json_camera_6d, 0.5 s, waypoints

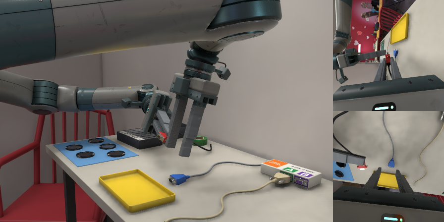R 27 84 778, -26 96 11, 48 22 -85, 54. L 5 68 876, 25 44 -86, -34 87 35, 15. Camera 1082, 0 -98 -17
{"right": {"position": [0.027, 0.084, 0.778], "rotation": [0.840, 0.165, 0.517, 0.479, 0.224, -0.849], "gripper": 0.054}, "left": {"position": [0.005, 0.068, 0.876], "rotation": [-0.904, -0.207, -0.375, -0.344, 0.872, 0.349], "gripper": 0.015}}

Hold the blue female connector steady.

{"right": {"position": [0.027, 0.112, 0.776], "rotation": [0.846, 0.174, 0.503, 0.481, 0.154, -0.863], "gripper": 0.054}, "left": {"position": [0.005, 0.068, 0.876], "rotation": [-0.904, -0.207, -0.374, -0.344, 0.871, 0.349], "gripper": 0.001}}
